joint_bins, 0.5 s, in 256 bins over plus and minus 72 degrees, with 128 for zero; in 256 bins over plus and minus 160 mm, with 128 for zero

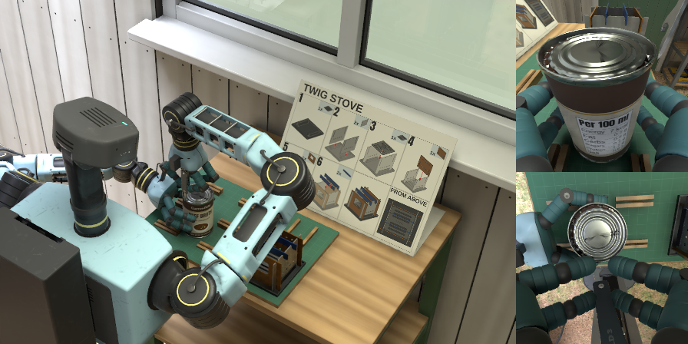R joints 116 12 -94 97 -69 88 -4, 392 35 170, 7 0 -100, -4 -100 0, 9, tips 19 -12 109, 19 13 109, -19 14 110, -19 -12 108. L joints 37 59 -57 115 -48 39 -165, 416 38 66, 7 -96 -25, -100 -7 1, 64, tips 19 38 131, 19 -42 131, -19 -42 131, -19 41 131. Torso joints 581. Base. Camera -690 -845 1415, 64 41 -65, 56 -83 2

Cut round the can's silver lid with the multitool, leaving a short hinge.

130 128 130 130 130 130 130 21 128 128 128 128 128 128 128 128 127 128 127 129 128 128 128 128 128 128 128 113 128 129 128 128 127 128 128 126 128 128 129 128 128 128 128 128
